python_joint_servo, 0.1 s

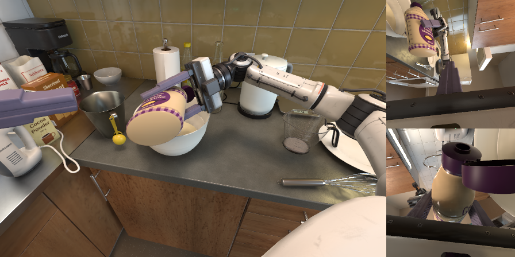R joints 65 63 -59 90 -28 69 32, 479 -160 224, 1 98 -21, -31 -20 -93, 72. L joints 88 56 -74 118 -23 35 -148, 377 -19 348, -5 -99 -9, 0 -9 100, 0. Torso joints 383. Camera 142 -47 453, 65 -42 -63, -55 -84 0
right.servo_j([1.126, 1.103, -1.023, 1.572, -0.483, 1.204, 0.553])
right.gripper.move(0.072)
left.servo_j([1.543, 0.977, -1.285, 2.061, -0.410, 0.615, -2.578])
left.gripper.move(0.000)
torso.move(0.383)

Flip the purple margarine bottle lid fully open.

right.servo_j([1.147, 1.078, -1.053, 1.532, -0.447, 1.205, 0.732])
right.gripper.move(0.065)
